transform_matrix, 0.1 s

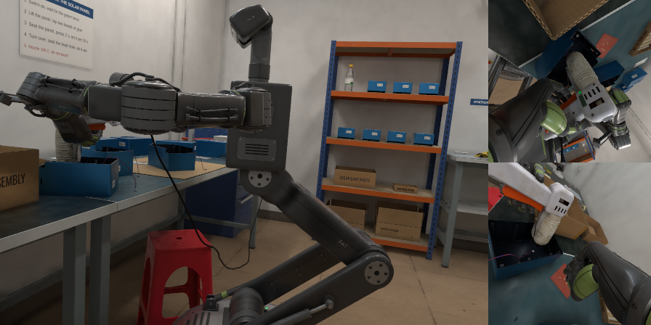R 549 -24 870, 7 10 -99, 64 76 12, 0, tips 21 44 80, 18 48 124, 6 43 75, -10 40 66, -22 39 60. L 482 139 921, -9 -98 19, 7 19 98, 50, tips 15 -14 125, 21 -79 126, 4 -78 125, -13 -77 122, -27 -72 109. Base. Camera 57 1129 965, -1 -99 -12, -100 0 7
right matrix: -0.763 0.643 0.071 0.549 0.647 0.756 0.101 -0.024 0.011 0.123 -0.992 0.870; gripper: 0.000; thumb: 0.021 0.044 0.080; index: 0.018 0.048 0.124; middle: 0.006 0.043 0.075; ring: -0.010 0.040 0.066; little: -0.022 0.039 0.060
left matrix: 0.994 0.071 -0.085 0.482 -0.097 0.189 -0.977 0.139 -0.053 0.979 0.194 0.921; gripper: 0.050; thumb: 0.015 -0.014 0.125; index: 0.021 -0.079 0.126; middle: 0.004 -0.078 0.125; ring: -0.013 -0.077 0.122; little: -0.027 -0.072 0.109
base: 0.000 0.000 0.000

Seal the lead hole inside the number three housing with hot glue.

right thumb: 0.021 0.044 0.081; index: 0.018 0.047 0.125; ring: -0.010 0.039 0.067
left matrix: 0.994 0.071 -0.086 0.482 -0.098 0.192 -0.976 0.139 -0.053 0.979 0.198 0.922; gripper: 0.034; thumb: 0.015 -0.025 0.124; index: 0.020 -0.072 0.125; middle: 0.004 -0.072 0.124; ring: -0.013 -0.074 0.122
base: 0.000 0.000 0.001
